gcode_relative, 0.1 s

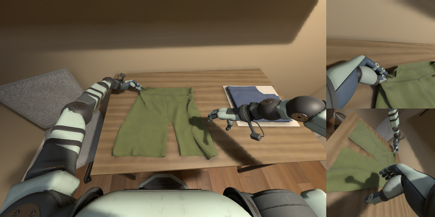R 381 -249 910, 0 1 -100, 51 86 1, 71, tips 13 -2 105, 17 81 105, 3 81 105, -11 81 103. L 689 144 826, -16 -87 -47, -94 0 33, 0, tips 9 -33 105, 18 -40 105, 3 -43 107, -11 -38 102. Base. Head 0 55. Camera 126 0 1400, 57 0 -82, 0 -100 0

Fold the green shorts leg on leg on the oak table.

T1 G91 G1 X-16.6 Y1.9 Z-6.5 A0.1 B0.0 C2.9 S70.6
